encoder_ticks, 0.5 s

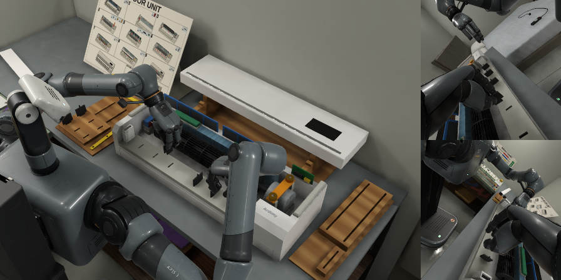R joints -24 70 59 130 135 -102 -45, 309 -343 225, 2 7 -100, 11 99 8, 15, tips 16 31 123, 25 63 125, 6 62 124, -13 40 67. L joints 70 44 -50 118 101 -69 -17, 426 -85 174, -1 -5 -100, 21 98 -5, 0, tips 16 -39 123, 24 -53 125, 6 -54 124, -13 -42 56. Torso joints 552. Base. Camera -378 -718 1165, 62 37 -69, 51 -86 0
1781,2841,2717,3527,3583,891,1531,15,16,31,123,25,63,125,6,62,124,-13,40,67,2849,2548,1473,3393,3193,1265,1850,0,16,-39,123,24,-53,125,6,-54,124,-13,-42,56,552,0,0,2048

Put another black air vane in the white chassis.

1780,2840,2716,3529,3582,892,1530,15,16,30,124,24,63,125,6,63,124,-13,40,67,2811,2552,1425,3407,3139,1309,1835,0,20,-62,113,23,-39,119,6,-43,118,-13,-42,56,553,0,0,2048
